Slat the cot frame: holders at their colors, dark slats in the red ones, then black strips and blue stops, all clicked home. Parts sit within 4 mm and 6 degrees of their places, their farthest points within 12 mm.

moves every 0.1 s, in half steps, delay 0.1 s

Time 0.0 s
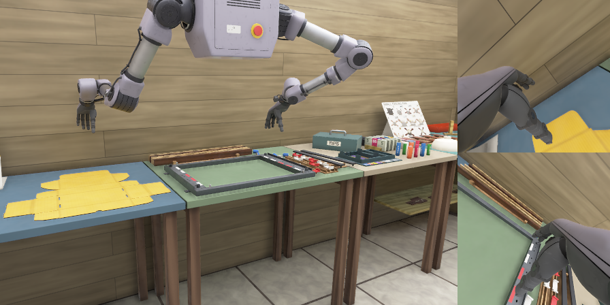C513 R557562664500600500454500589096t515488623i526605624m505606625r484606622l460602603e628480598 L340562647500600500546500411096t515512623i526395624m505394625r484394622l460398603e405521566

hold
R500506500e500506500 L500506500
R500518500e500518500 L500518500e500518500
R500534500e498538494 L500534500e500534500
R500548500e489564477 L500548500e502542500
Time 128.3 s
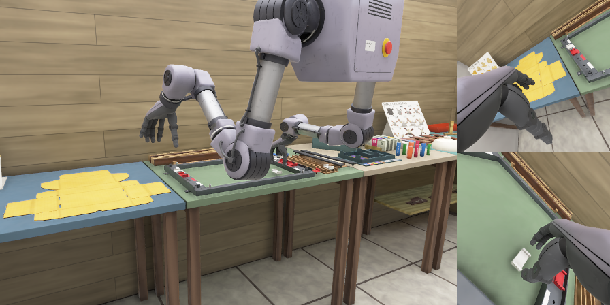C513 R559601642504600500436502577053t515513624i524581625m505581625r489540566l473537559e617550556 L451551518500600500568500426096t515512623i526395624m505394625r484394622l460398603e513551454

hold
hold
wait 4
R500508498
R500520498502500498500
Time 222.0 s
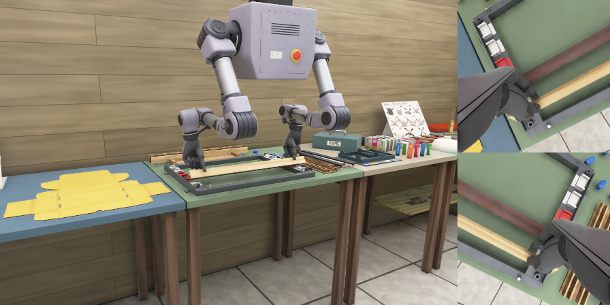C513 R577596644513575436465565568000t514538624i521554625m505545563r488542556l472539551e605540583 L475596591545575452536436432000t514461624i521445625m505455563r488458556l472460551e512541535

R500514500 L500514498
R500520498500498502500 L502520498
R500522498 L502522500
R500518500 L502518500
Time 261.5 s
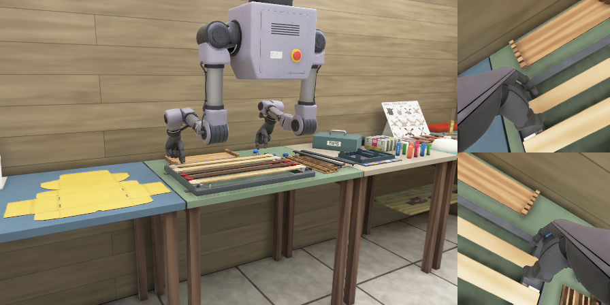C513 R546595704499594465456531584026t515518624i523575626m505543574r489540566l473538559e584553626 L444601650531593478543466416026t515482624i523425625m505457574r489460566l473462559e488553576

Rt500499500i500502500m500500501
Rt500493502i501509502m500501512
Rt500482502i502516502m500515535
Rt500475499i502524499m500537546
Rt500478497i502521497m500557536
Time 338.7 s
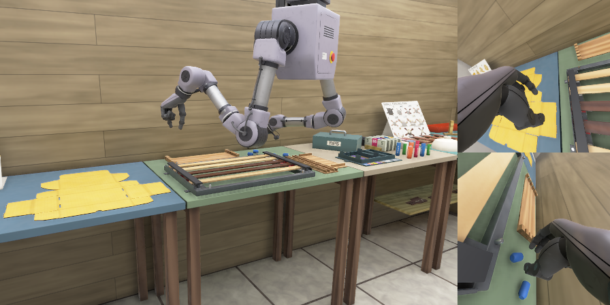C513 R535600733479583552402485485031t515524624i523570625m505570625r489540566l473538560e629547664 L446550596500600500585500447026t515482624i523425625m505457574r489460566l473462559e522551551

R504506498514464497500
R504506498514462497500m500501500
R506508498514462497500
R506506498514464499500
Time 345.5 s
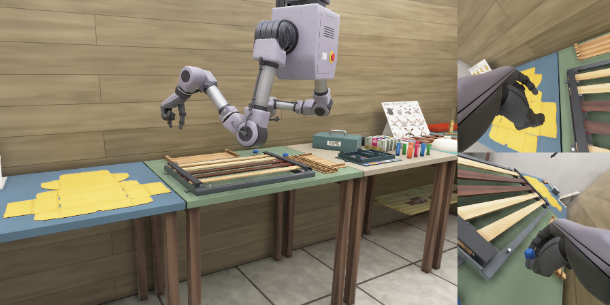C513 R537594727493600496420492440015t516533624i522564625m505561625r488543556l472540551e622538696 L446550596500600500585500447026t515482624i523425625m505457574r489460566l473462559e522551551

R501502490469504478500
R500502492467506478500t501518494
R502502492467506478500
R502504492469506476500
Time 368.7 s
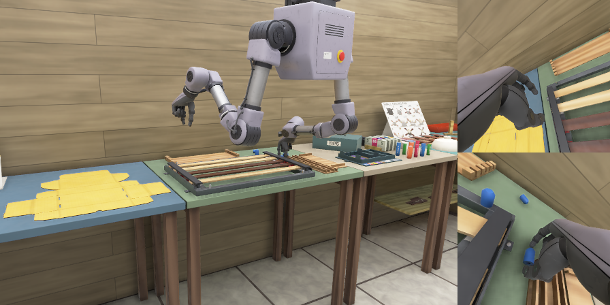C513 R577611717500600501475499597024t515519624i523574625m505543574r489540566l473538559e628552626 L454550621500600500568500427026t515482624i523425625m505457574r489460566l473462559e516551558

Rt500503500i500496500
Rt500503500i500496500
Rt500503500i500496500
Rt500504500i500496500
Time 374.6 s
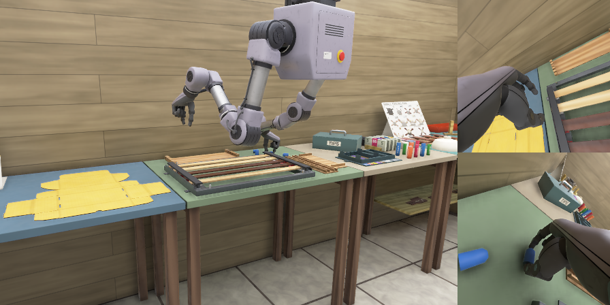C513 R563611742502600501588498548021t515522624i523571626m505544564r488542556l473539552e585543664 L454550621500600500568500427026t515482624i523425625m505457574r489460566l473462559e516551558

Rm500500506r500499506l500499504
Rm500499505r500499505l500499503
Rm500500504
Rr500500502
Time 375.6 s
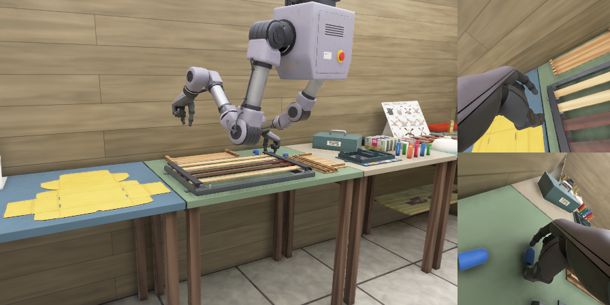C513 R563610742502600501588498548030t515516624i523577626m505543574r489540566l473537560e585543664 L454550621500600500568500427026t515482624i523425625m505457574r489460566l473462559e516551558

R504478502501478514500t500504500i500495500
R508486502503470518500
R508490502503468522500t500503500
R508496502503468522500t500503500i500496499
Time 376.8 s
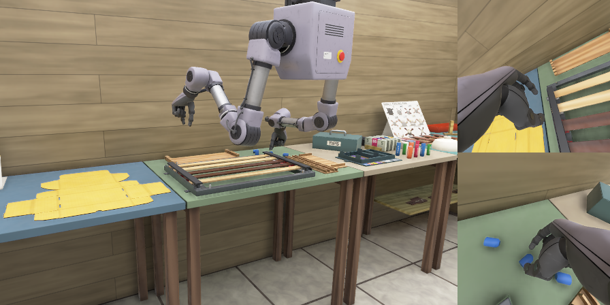C513 R565605743462592493539523589018t515523624i522569625m505543575r489540567l473538559e616552654 L454550621500600500568500427026t515482624i523425625m505457574r489460566l473462559e516551558

R506502506501466522500
R506500506501468522500
R508500506503468524500
R506502504503468522500
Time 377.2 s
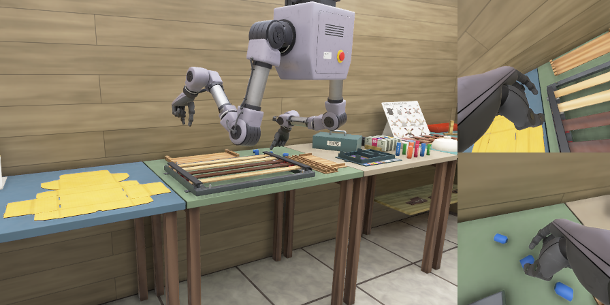C513 R565604744451585484512525596018t515523624i523570625m505543575r489540567l473538560e628550658 L454550621500600501568500427026t515482624i523425625m505457574r489460566l473462559e516551558

R506502506501468522500
R506502506501468522500
R506502506501468522500
R504504506501468522500
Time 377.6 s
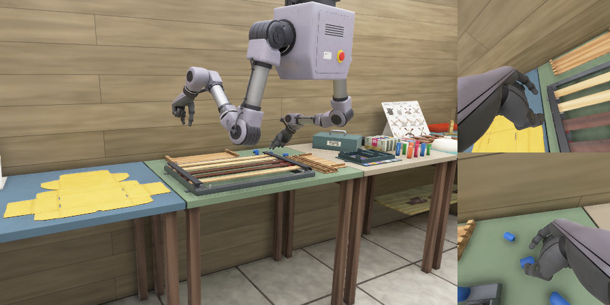C513 R566604745443578474489524596018t515523624i523570625m505543575r489540567l473538560e637546664 L454550621500600501568500427026t515482624i523425625m505457574r489460566l473462559e516551558

R504502508501468522500
R506500508503468522500
R504500506503468522500
R502500504501476516500
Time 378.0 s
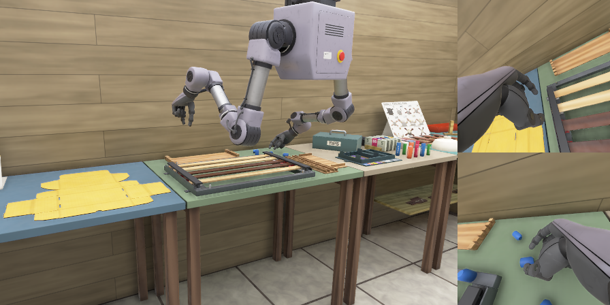C513 R566605746439569461463519591018t515523624i523570625m505543575r489540567l473538560e640541674 L454550621500600501568500427026t515482624i523425625m505457574r489460566l473462559e516551558

R500498504499484512500
R500500500500492506500
hold
hold
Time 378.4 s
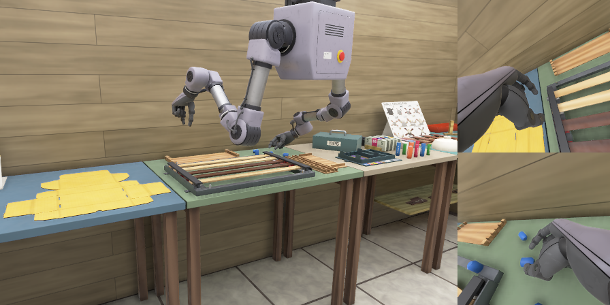C513 R567604746439563452448513584018t515523624i523570625m505543575r489540567l473538560e638539680 L454550621500600500568500427026t515482624i523425625m505457574r489460566l473462559e516551558

hold
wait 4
R498508498
R494518494502502500500
R487528489502504500500
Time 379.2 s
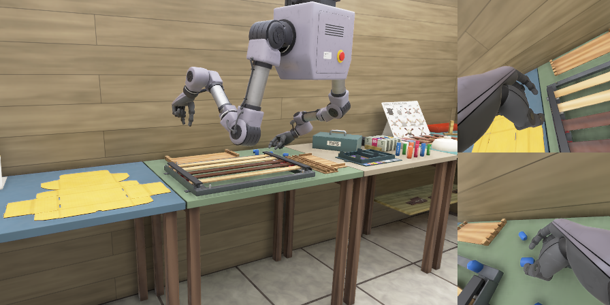C513 R567604746439563452447513584018t515523624i523570625m505543575r489540567l473538560e637539680 L454550621500600500568500427026t515482624i523425625m505457574r489460566l473462559e516551558

R485534487500504500500
R489530489
R492520496500502500500
R496512496
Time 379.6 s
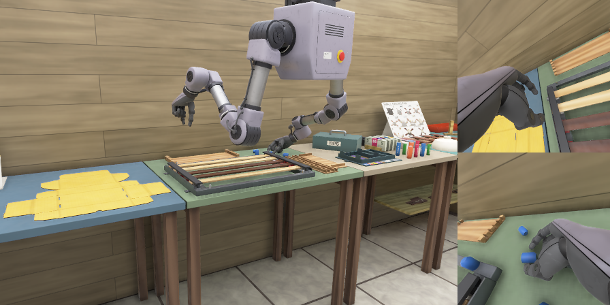C513 R564611744438563454449512585018t515523624i523570625m505543575r489540567l473537560e634541679 L454550621500600500568500427026t515482624i523425625m505457574r489460566l473462559e516551558

Rl500501501
hold
hold
R500508494498498502500
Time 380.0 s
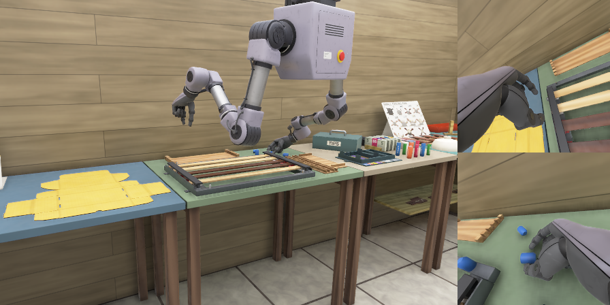C513 R564611744438565456450511586018t515523624i523570625m505543575r489540567l473537558e633541678 L454551621500600501568500427026t515482624i523425625m505457574r489460566l473462559e516551558

R498506494500498500500l500501502
R498506494502498496500
R498504494504500492500l500502502
R498502496504500492500l500502502
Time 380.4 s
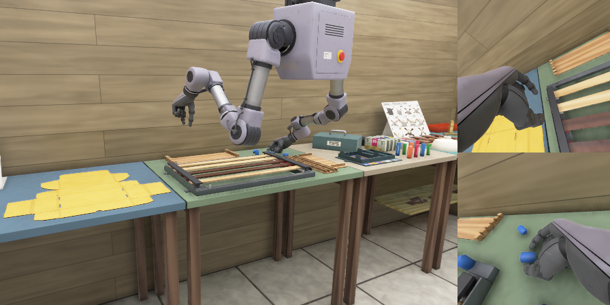C513 R564612744440568457450511586018t515523624i523570625m505543575r489540567l473537559e634542677 L454551621500600500568500427026t515482624i523425625m505457574r489460566l473462559e516551558

R498498498502500496500
R498498500502498498500l500500501
Rl500499500
Rl500499499
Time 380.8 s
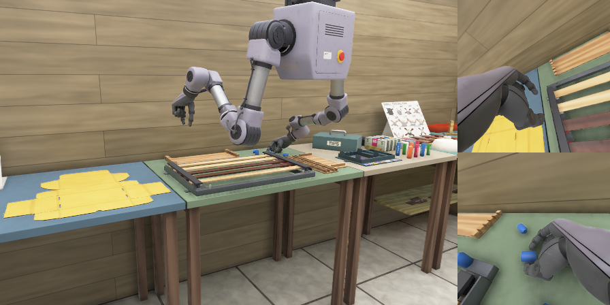C513 R563612744443571459451510587018t515523624i523570625m505543575r489540567l473539561e634543675 L454550621500600500568500427026t515482624i523425625m505457574r489460566l473462559e516551558

hold
Rt500501500i500499500
Rt500504500i500496500
hold
Rt500504500i500496500
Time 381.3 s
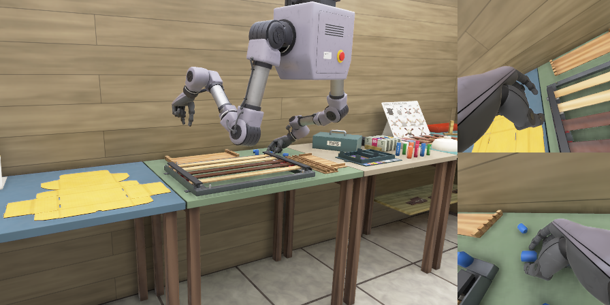C513 R563612744443572459450510586015t515525624i522567625m505543575r489540567l473538560e634543675 L454550621500600500568500427026t515482624i523425625m505457574r489460566l473462559e516551558

Rt500503500i500496500
Rt500503500i500496500
Rt500503500i500496500
Rt500499500i500499500
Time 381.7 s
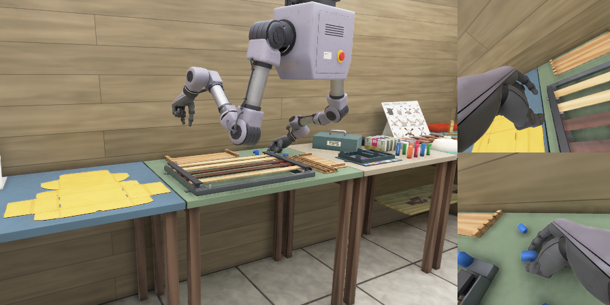C513 R563612744443572459450510586010t515528624i522563626m505543575r489540567l473538560e634543675 L454550621500600500568500427026t515482624i523425625m505457574r489460566l473462559e516551558

Rt501506499i500493498m500500499r500500499l500500499
Rt501514496i499486495m500500497r500500497l500500497
Rt502520494i499482493
R500494500m500500497r500500497l500500497
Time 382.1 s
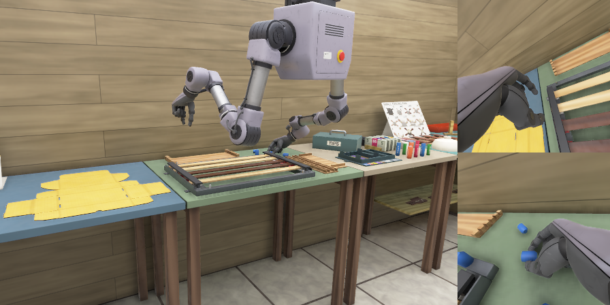C513 R563612744443572459450510586008t514530624i522561625m505544573r489540565l473538558e634543675 L454550621500600500568500427026t515482624i523425625m505457574r489460566l473462559e516551558

R500488500t503520494i498482493m500500497r500500497l500500498
R500478500t504519494m500500497r500500497l500500498
R500472500t505519494m500500497r500500497l500500498
R500474500
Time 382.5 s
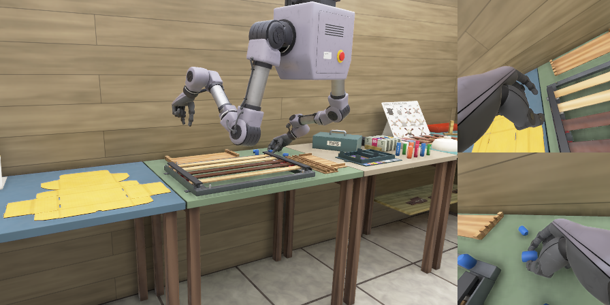C513 R563610744443572459450510586006t513531624i522561625m505544569r489540561l473538555e635543674 L454550621500600501568500427026t515482624i523425625m505457574r489460566l473462559e516551558

R500482500m500500497r500501497l500501498
R500492500
Rt505519494m500500497r500501498l500501498
hold
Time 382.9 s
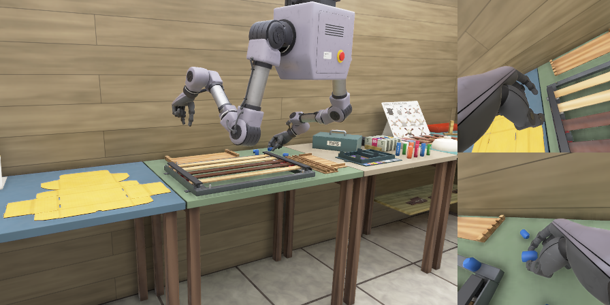C513 R563606744443572459450510586007t513531624i522561625m505544565r488541558l473539553e638542674 L454550621500600500568500427026t515482624i523425625m505457574r489460566l473462559e516551558

Rm500501498r500501498l500501498
R500498500
R496488500504500496500
R494476502511498491500
R486460503519496485500
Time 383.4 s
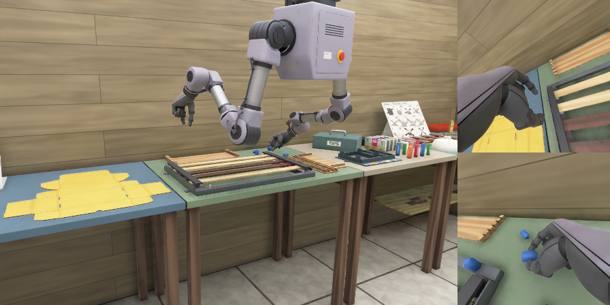C513 R563605744444572459450510586007t513531624i522561625m505545564r488542556l472540551e638542673 L454550621500600500568500427026t515482624i523425625m505457574r489460566l473462559e516551558

R480450505525496479500
R478456505529496475500
R476464505531494474500t506519494m500500499r500501500
R478474505529494473500
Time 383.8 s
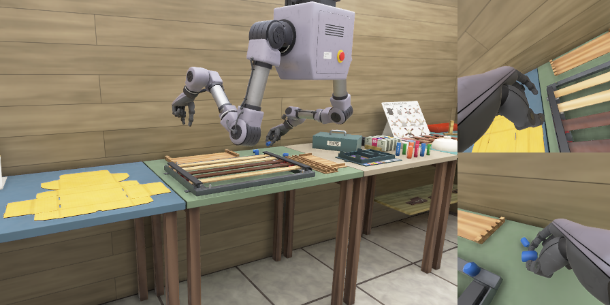C513 R560596745456585472449502586007t513531624i522561625m505545563r488542556l472540551e637545669 L454550621500600500568500427026t515482624i523425625m505457574r489460566l473462559e516551558

R478480507529494475500
R478486505531494476500
R478490505531494474500
R478494505529496473500
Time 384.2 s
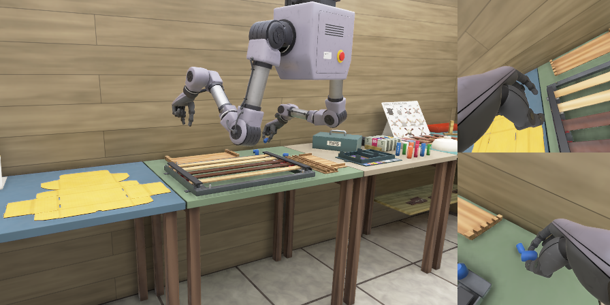C513 R556592747474596491445493583007t515530624i522561625m505545563r488543556l472540551e627548664 L454550621500600500568500427026t515482624i523425625m505457574r489460566l473462559e516551558

R476496505529496473500
R476500503531494474500
R478500505531494476500
R478502505531494476500
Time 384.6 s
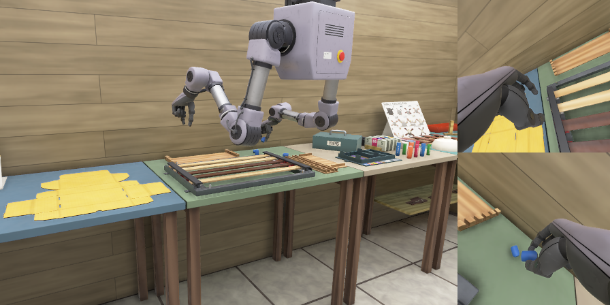C513 R553591748491599509441487580007t515530624i522561625m505545563r488543556l472540551e615551657 L454550621500600500568500427026t515482624i523425625m505457574r489460566l473462559e516551558

R480502505531494474500
R478504503531496474500
R480502505531496474500
R480502505531494474500
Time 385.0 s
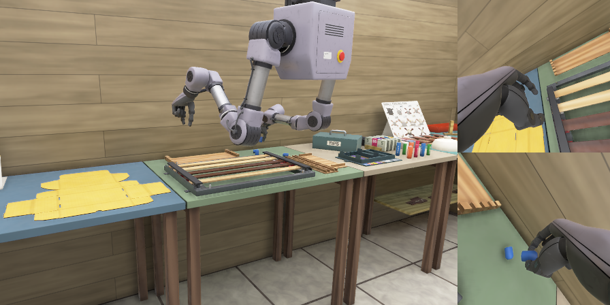C513 R548591751510594533434481573007t515530624i522561625m505545563r488543556l472540551e605552651 L454550621500600500568500427026t515482624i523425625m505457574r489460566l473462559e516551558

R480502507531494474500
R478504505529494475500
R480504505527496477500
R486502503523496481500
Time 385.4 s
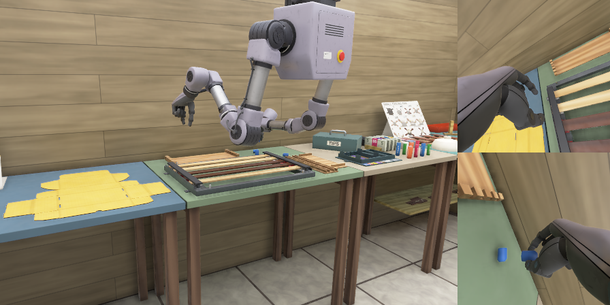C513 R544591753525581553427479565007t515530624i522561625m505545563r488543556l472540551e599551648 L454550621500600500568500427026t515482624i523425625m505457574r489460566l473462559e516551558

R490502503517496487500
hold
hold
hold
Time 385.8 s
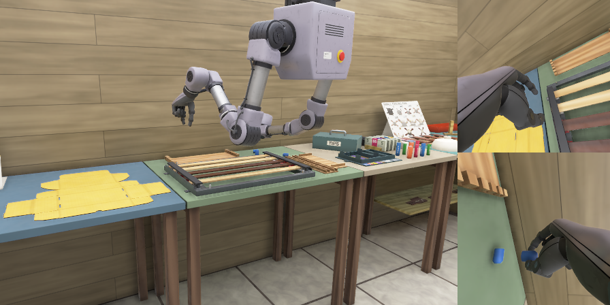C513 R542592753531571563424479561007t515530624i522561625m505545563r488543556l472540551e597551648 L454550621500600500568500427026t515482624i523425625m505457574r489460566l473462559e516551558

hold
B500501501
B500506508
B499516520
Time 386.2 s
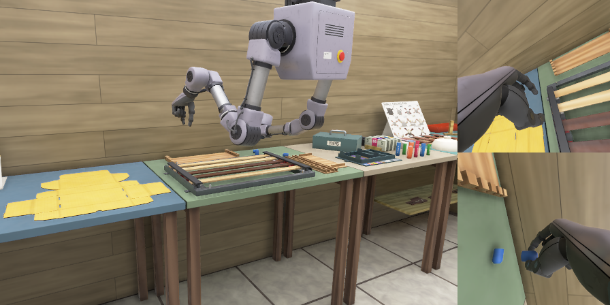C513 R542592753531571563424479561007t515530624i522561625m505545563r488543556l472540551e597551648 L454551620500600501568500427026t515482624i523425625m505457574r489460566l473462559e516551558

B499528535
B498539550
B497548561
B496554569
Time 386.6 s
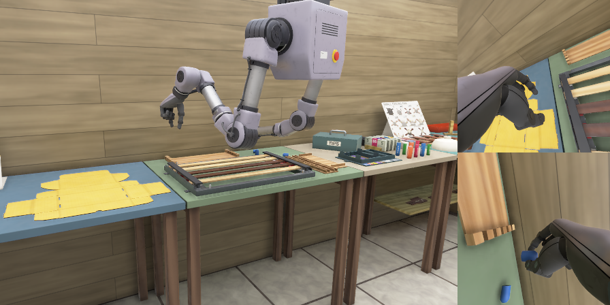C513 R515591739523571566417479552007t515530624i522561625m505545563r488543556l472540551e585551642 L443550597500600501576501435026t515482624i523425625m505457574r489460566l473462559e512551544

B495558573
B495558574
B495558573
B495554569
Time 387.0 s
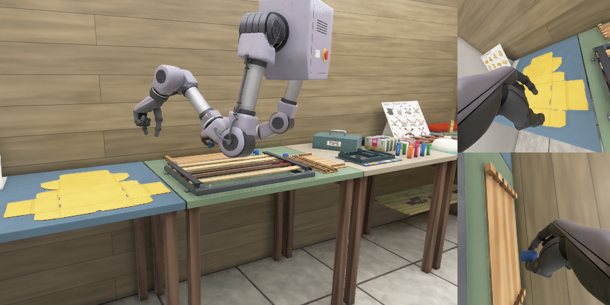C513 R470592702509571570408479533007t515530624i522561625m505545563r488543556l472540551e559551623 L429550548500600501588501453026t515482624i523425625m505457574r489460566l473462559e508551513

B496547560
B497538549
B498528537
B499518523
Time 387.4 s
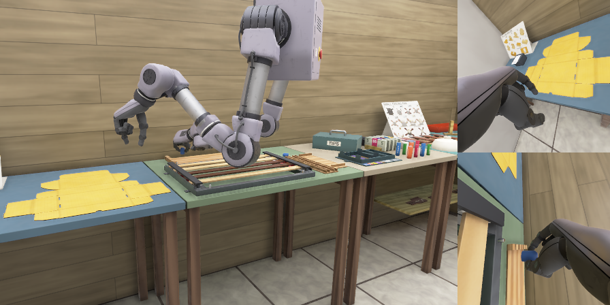C513 R443592671498571570404479519007t515530624i522561625m505545563r488543556l472540551e540551603 L426550512500600501594501467026t515482624i523425625m505457574r489460566l473462559e511551485

hold
hold
hold
hold
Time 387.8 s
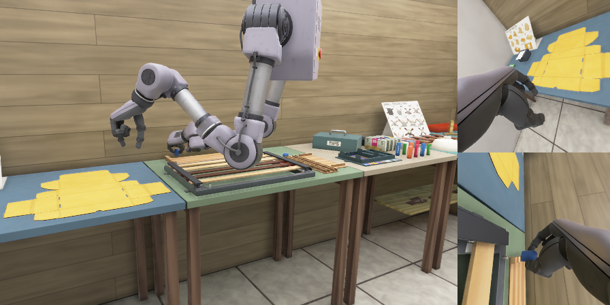C513 R437592662495571570403479515007t515530624i522561625m505545563r488543556l472540551e537551598 L427551503500600501596500471026t515482624i523425625m505457574r489460566l473462559e512551479

hold
hold
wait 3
R500510500500500494500
R498522502501500490500
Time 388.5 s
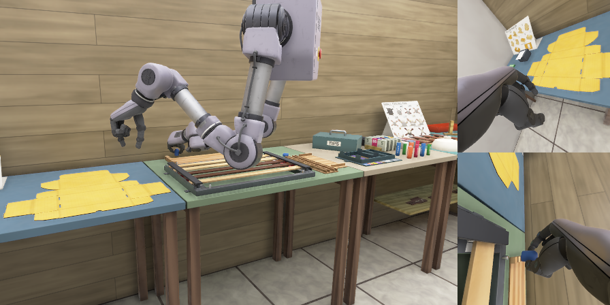C513 R437592662495571570403479515007t515530624i522561625m505545563r488543556l472540551e537551598 L427550503500600500596500471026t515482624i523425625m505457574r489460566l473462559e512551480

R496530502500500492500
R498534500500502494500
R500534500
R500528500
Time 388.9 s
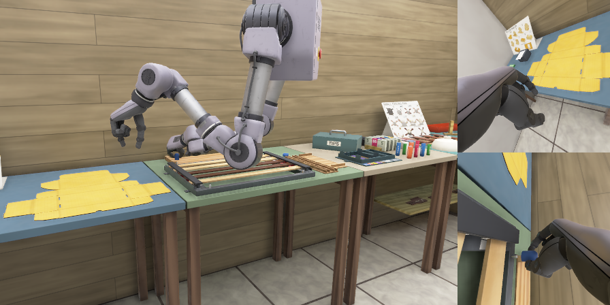C513 R436597662500571570402484515007t515530624i522561625m505545563r488543556l472540551e534550600 L427550503500600500596500471026t515482624i523425625m505457574r489460566l473462559e512551480

R500522500
R500518498
R500514498
R500510500
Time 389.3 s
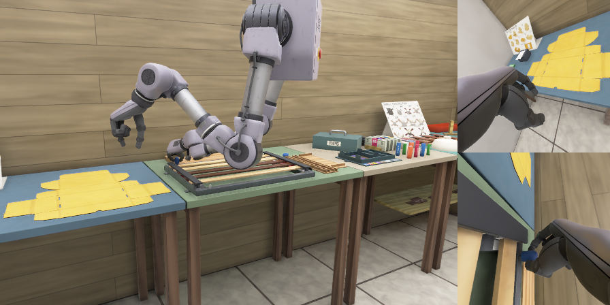C513 R436603662500571570402485515007t515530624i522561625m505545563r488543556l472540551e533550601 L427550503500600500596500471026t515482624i523425625m505457574r489460566l473462559e512551480

hold
hold
hold
Rt502510497i499491497
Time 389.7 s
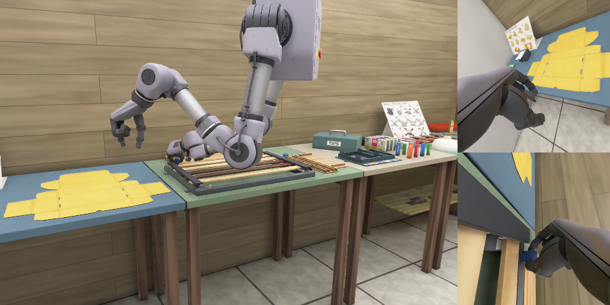C513 R436604662500571570402485515007t515530624i522561625m505545563r488543556l472540551e533549602 L427550503500600500596500471026t515482624i523425625m505457574r489460566l473462559e512551480

Rt500499500i500499500
Ri500501500
hold
Rt501500500i500501500
R500496500t501499500i500501500
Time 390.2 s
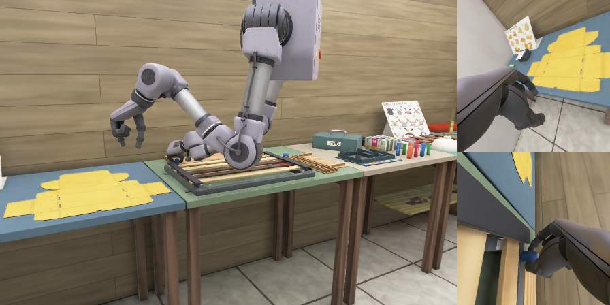C513 R436604662500571570402485515010t514528624i522563625m505545563r488543556l472540551e533549602 L427550503500600500596500471026t515482624i523425625m505457574r489460566l473462559e512551480

R500480500t501495500i501505500m500500501
R500462502498500500500t500494500i500506500m500499505r500498505l500499504
R504462504486500497500t500496500m500499506r500497506l501498505
R508474506472500497500m500500506r500498508l501498506
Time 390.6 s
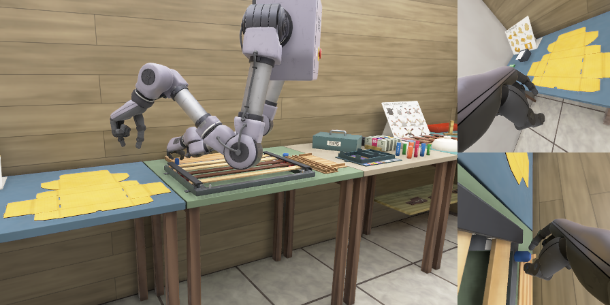C513 R436600662500571570402485515016t515524624i522567626m505544564r488542557l472539552e534550600 L427550503500600500596500471026t515482624i523425625m505457574r489460566l473462559e512551480

R508486506464500496500i500501500m500500506l500499505
R508492506464498496500m500500505r500500504
R508496504464498496500
R510498507464498496500m500500502l500500501
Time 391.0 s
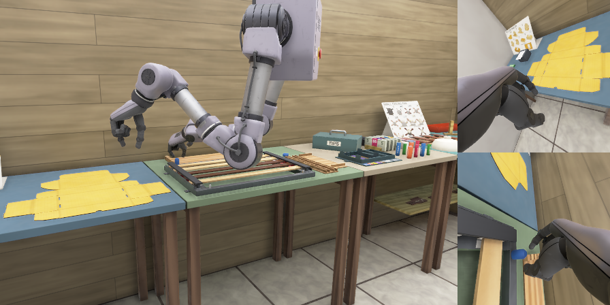C513 R438596663501587550402492517019t515523624i522570626m505544573r489540565l473538559e534550602 L427550503500600500596500471026t515482624i523425625m505457574r489460566l473462559e512551479

R508498506462498496500
R508498506462500494500
R508498506462500494500
R508498508464498496500
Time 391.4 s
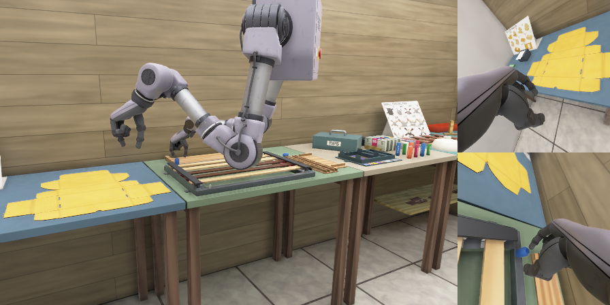C513 R440597663504597525402500518019t515523624i523570626m505543574r489540566l473537559e533549610 L427550503500600500596500471026t515482624i523425625m505457574r489460566l473462559e512551479

R510500509464498496500
R510504507466498496500
R508512502476500499500
R506520498
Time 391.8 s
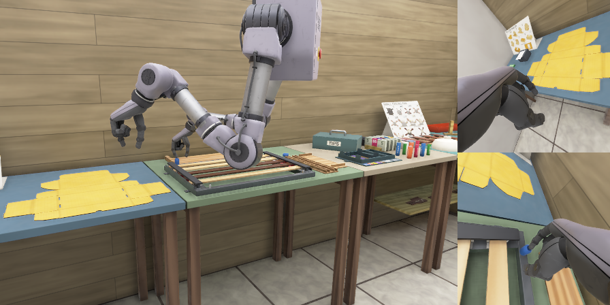C513 R442597664507600501401506515019t515523624i522570626m505543574r489540566l473537559e533546621 L427550503500600500596500471026t515482624i523425625m505457574r489460566l473462559e512551479

R508530494
R512538493
R516542493i500504501
R520542491i500506502
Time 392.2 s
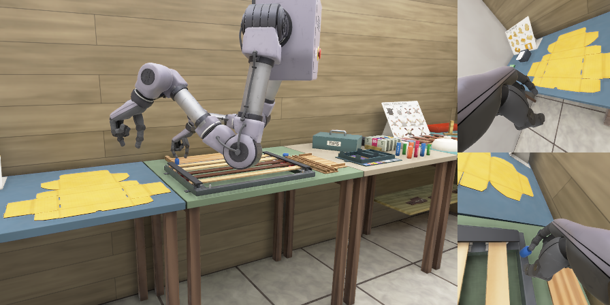C513 R441598664503600499401503516017t515523624i522565624m505543574r489540566l473537559e534546622 L426550503499600501596501471026t515482624i523425625m505457574r489460566l473462559e512551480

R522542491i501508503
Ri501509504
Ri501510504
Ri501511504
R522540491i501513504
R520532493i501514504
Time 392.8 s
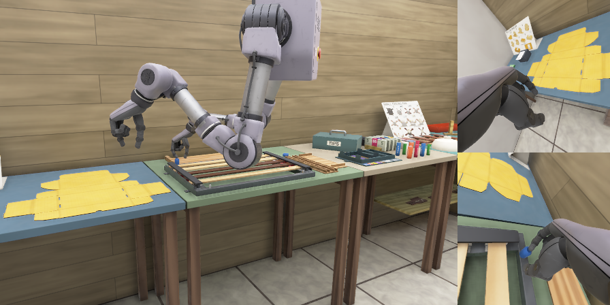C513 R441598664502600499401502516016t515523624i522565624m505543574r489540566l473537559e534546622 L426550504500600501596501471026t515482624i523425625m505457574r489460566l473462559e512551480

R518518495i501515504
R514494499499502490500i501515503
R508472508496506494500
R507464526492516504500
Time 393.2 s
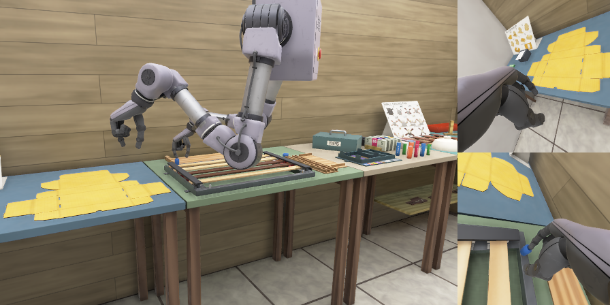C513 R443597664505600498401505516020t515523624i523573627m505543574r489540566l473537559e535546623 L427551503500600500596500471026t515482624i523425625m505457574r489460566l473462559e512551480

R514466543485524509500i499494499
R523482549481528511500i499491498
R521488549479528513500i499491498
R522492547479528513500
